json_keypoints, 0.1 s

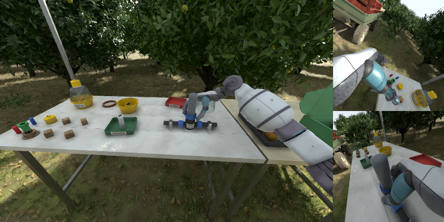R 801 -156 85, -45 49 -75, 74 67 0, 63, tips 22 16 153, 34 100 155, 9 100 154. L 550 590 297, 88 11 -45, 19 -97 14, 119, tips 21 14 152, 30 -130 154, 6 -130 154. Base. Head -1 30. Camera 272 -3 420, 86 -2 -51, -3 -100 0
{"right": {"points": [855.0, -214.0, 174.7, 770.6, -183.6, 84.8, 832.0, -127.6, 84.5], "thumb": [21.6, 16.4, 153.3], "index": [34.4, 100.0, 154.6], "middle": [9.0, 99.7, 154.1]}, "left": {"points": [443.8, 577.0, 351.3, 563.3, 522.6, 306.8, 536.5, 657.5, 286.8], "thumb": [21.3, 13.5, 151.9], "index": [29.9, -129.6, 153.6], "middle": [5.8, -130.1, 154.5]}, "base": [0.0, 0.0, 0.000], "head": [-0.025, 0.530]}

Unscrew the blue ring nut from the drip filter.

{"right": {"points": [828.7, -228.8, 174.3, 758.9, -170.9, 84.4, 839.8, -138.4, 84.8], "thumb": [21.7, 14.2, 153.3], "index": [33.4, 101.3, 154.6], "middle": [9.0, 102.1, 154.1]}, "left": {"points": [444.0, 577.3, 351.0, 563.6, 523.2, 306.3, 536.4, 658.1, 286.4]}, "base": [0.0, 0.1, 0.000], "head": [-0.022, 0.529]}
